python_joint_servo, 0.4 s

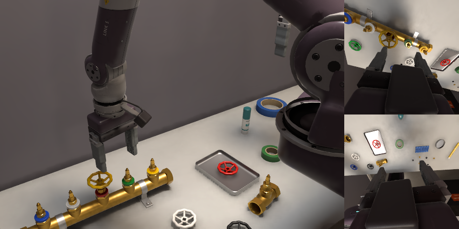R joints -3 7 19 124 1 30 2, 348 -174 346, -1 0 -100, 0 -100 0, 94. L joints 16 47 24 88 0 22 -12, 453 305 165, -1 0 -100, 9 -100 0, 76. Torso joints 879. Camera -110 593 647, 67 -54 -51, -63 -78 -1
right.servo_j([-0.045, 0.128, 0.330, 2.157, 0.009, 0.531, 0.037])
right.gripper.move(0.094)
left.servo_j([0.287, 0.827, 0.412, 1.527, 0.005, 0.380, -0.201])
left.gripper.move(0.076)
torso.move(0.879)

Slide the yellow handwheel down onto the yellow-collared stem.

right.servo_j([-0.045, 0.128, 0.330, 2.157, 0.007, 0.531, 0.038])
left.servo_j([0.373, 0.938, 0.379, 1.406, -0.017, 0.419, -0.266])
